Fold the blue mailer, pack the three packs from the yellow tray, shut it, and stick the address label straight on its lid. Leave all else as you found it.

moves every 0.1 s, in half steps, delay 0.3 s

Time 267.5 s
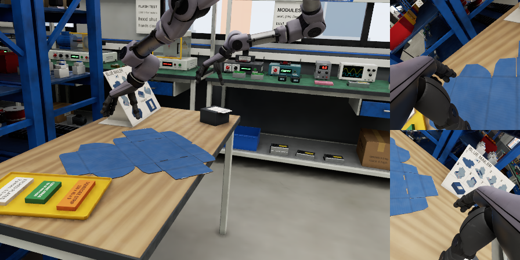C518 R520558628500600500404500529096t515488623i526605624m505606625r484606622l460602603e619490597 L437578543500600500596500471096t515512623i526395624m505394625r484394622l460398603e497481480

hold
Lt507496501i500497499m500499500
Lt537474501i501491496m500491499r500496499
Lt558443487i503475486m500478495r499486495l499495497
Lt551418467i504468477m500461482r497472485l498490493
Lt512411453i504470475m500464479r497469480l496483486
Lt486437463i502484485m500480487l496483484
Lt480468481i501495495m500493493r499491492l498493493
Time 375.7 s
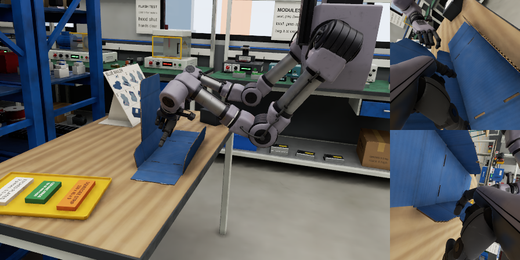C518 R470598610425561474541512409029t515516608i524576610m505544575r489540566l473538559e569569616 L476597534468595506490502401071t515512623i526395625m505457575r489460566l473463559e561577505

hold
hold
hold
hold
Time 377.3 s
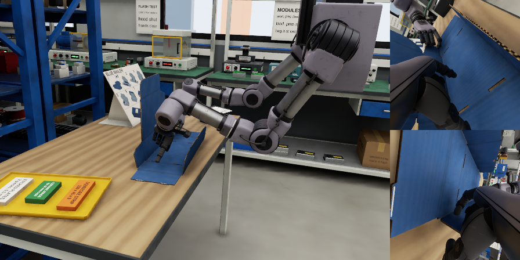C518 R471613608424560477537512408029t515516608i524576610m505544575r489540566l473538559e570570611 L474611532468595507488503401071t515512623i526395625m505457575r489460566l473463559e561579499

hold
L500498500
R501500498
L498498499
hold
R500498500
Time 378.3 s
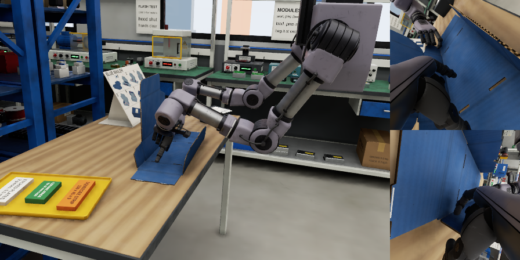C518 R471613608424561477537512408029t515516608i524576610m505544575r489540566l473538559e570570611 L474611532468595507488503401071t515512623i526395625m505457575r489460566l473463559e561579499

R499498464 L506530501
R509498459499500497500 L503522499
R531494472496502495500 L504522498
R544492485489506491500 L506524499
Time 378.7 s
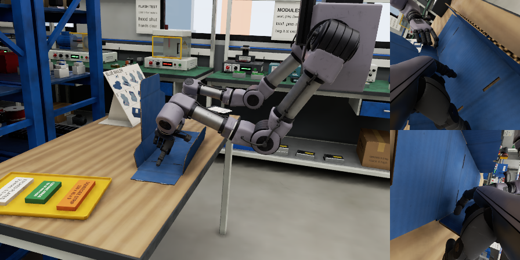C518 R471613607424561477537512408029t515516608i524576610m505544575r489540566l473538559e571571610 L475616533468595507487503401071t515512623i526395625m505457575r489460566l473463559e562580498

R536492487482510484500 L506526499t501500500
R524490484475514480500
R519490481473516479500
R519490477473518479500 Li500502501
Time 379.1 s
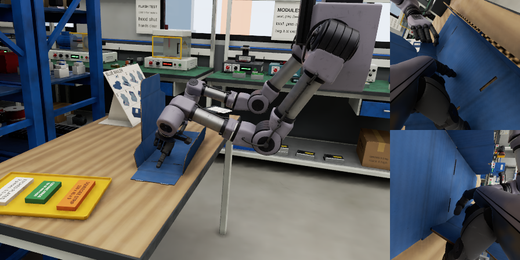C518 R476612600426563476536507407029t515516608i524576610m505544575r489540566l473538559e577576606 L475617533468594508487504401072t514513623i526394624m505457575r489460566l473463559e563580498

R516492474476518478500 Lt502499501
R516492466478518479500
R518492452477520484500 Lt503499501
R512494442480520487500 Lt503498501
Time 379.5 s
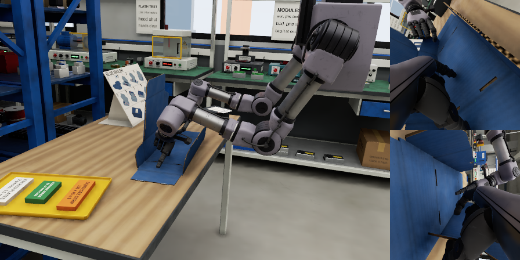C518 R481610596433569473524485404029t515516608i524576610m505544575r489540566l473538559e581578607 L475617533468594508487504401072t514513623i526394624m505457575r489460566l473463559e563581498

R499496436483518490500t501501500
R483498436487514494500
R471500440493508503500
R462502451499504509500 Lt504498501i500503501
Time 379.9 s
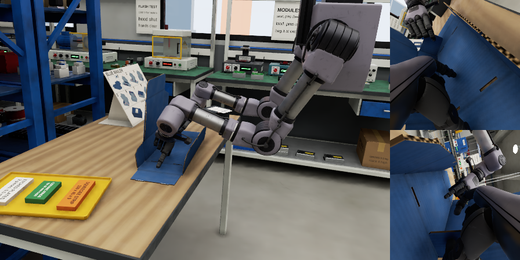C518 R484608586438573470507467406029t515516608i524576610m505544575r489540566l473538559e586582601 L475617533468594508487504401072t514513623i526394624m505457575r489460566l473463559e563581498

R459502463503502511500
R469500478502500508500
R486500492 Lt504497501
Rt499501500 Li500504501
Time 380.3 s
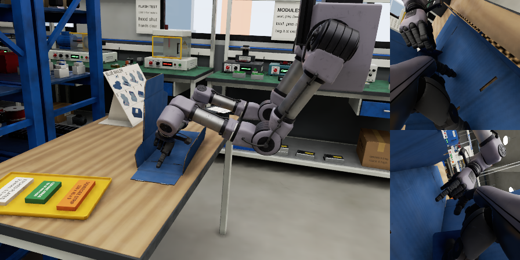C518 R477608573436571471500461408029t516516608i524576610m505544575r489540566l473538559e583582590 L475617533468594508487504401072t514513623i526394624m505457575r489460566l473463559e563581498

R503502502
hold
hold
Li499505502
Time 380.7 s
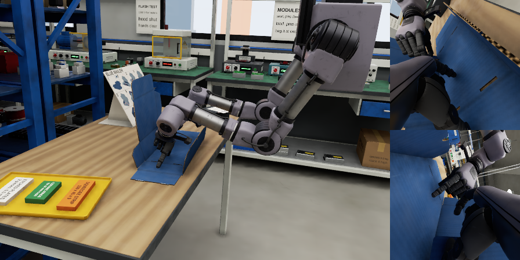C518 R473608570433568471501462407028t516517608i524576610m505544575r489540566l473538559e580580588 L475616533468594508487504401072t515513623i526394624m505457575r489460566l473463559e563580498

Lt504496502
Rt500499500
Lt505495502
Li500505502
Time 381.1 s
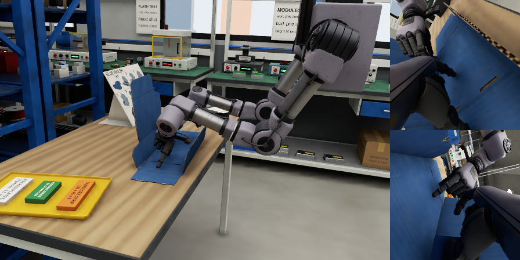C518 R473608571433568471501462407028t515517608i524576610m505544575r489540566l473538559e580580588 L475616533468594508487504401073t514513622i526394624m505457575r489460566l473463559e563580498

hold
hold
hold
Li499506502
Lt505495502
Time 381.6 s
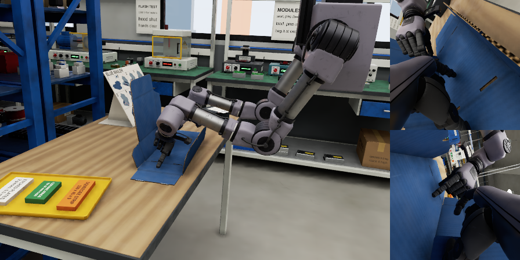C518 R473608571433568471501462407028t515517608i524576610m505544575r489540566l473538559e580580588 L475617533468594508486504401072t515513623i526394624m505457575r489460566l473463559e563580498

hold
Li499506502
Rt500499501 Lt505494502
Li499507502
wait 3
Rt500500499 Lt505493502
hold
Li499508502
Rt500501500 Lt506492502
hold
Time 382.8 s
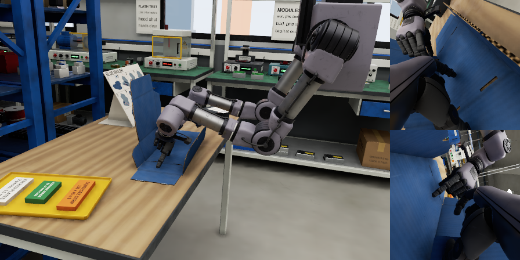C518 R473608571433568471501462407029t515516609i524576610m505544575r489540566l473538559e580580588 L475616533468594508486504401073t515513623i526394624m505457575r489460566l473463559e563580498

R519500514500500496500 Lt506492503
R550500537497500489500 Li499509502
R563500562502496489500t500501500 L508526498498498499500t506491503i499510503
R555502578508486498500t500500501 Li499511503
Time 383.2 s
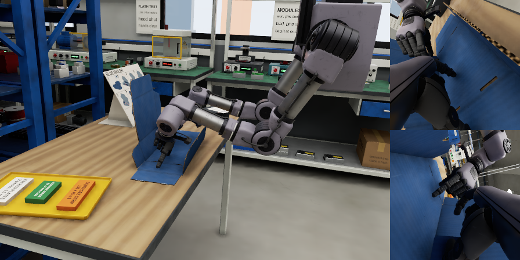C518 R473608571433569471501462407028t516517608i524576610m505544575r489540566l473538559e580580588 L475616533468594508486504401073t515514622i526394624m505457575r489460566l473463559e563580498

R541488579511484505500 Li499513504
R539460571510490504500t500499500 Li499514504
R535454547504494500500 Li499515504
R518476520 L507526497
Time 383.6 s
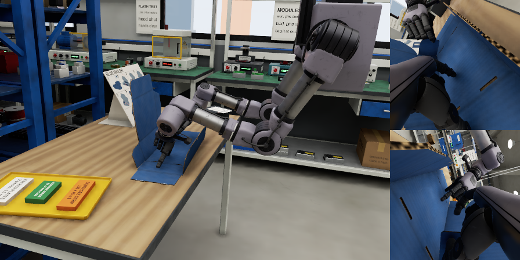C518 R484608585438572470505466406028t516517609i524576610m505544575r489540566l473538559e587583598 L475616533467594508486504401072t515513623i526394624m505457575r489460566l473463559e563581498

R505496503
Lt506490503
hold
hold
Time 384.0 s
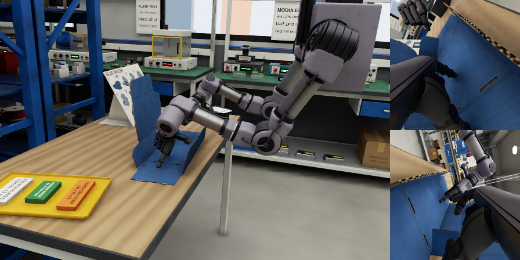C518 R489601593438573470509469405029t515516608i524576610m505544575r489540566l473538559e591582609 L475616533468594508486504401072t515513623i526395625m505457575r489460566l473463559e563581498

R503502499
R504502500 Lt506489503
hold
R504502500
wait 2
R544482515488498481500 Lt506488503
R585466529478498463500 Lt506488504
R605472527471508459500
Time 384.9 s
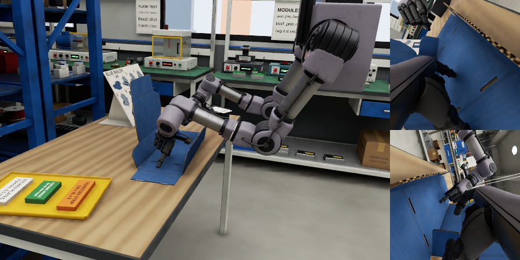C518 R490601593438572470509469405029t515516608i524576610m505544575r489540566l473538559e591582609 L475616533468594508486504401072t515513623i526395625m505457575r489460566l473463559e563581498

R602488506468518460500
R588510486468526460500
R565528474472526462500 Lt505488503
R534544467475520464500
